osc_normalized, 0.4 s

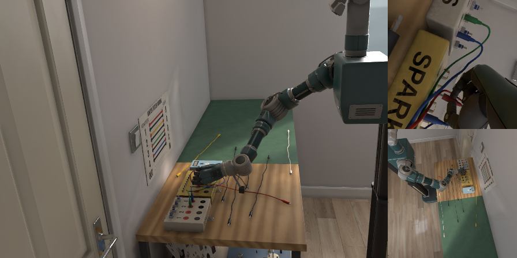R 668 -33 77, 78 -53 -33, 57 82 3, 0, tips 18 37 106, 19 55 109, 7 44 63, -10 42 56, -22 42 51. Base. Camera 318 1413 851, 21 -91 -34, -98 -20 -8

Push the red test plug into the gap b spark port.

[-0.005, 0.005, -0.009, -0.115, -0.072, 0.000, 1.00, 0.000, 0.000, 0.000, 0.000, 0.000, 0.000, 0.000, 0.000, 0.000, 0.000, 0.000, 0.000, 0.000, 0.000, 0.000, 0.000, 0.000, 0.000]
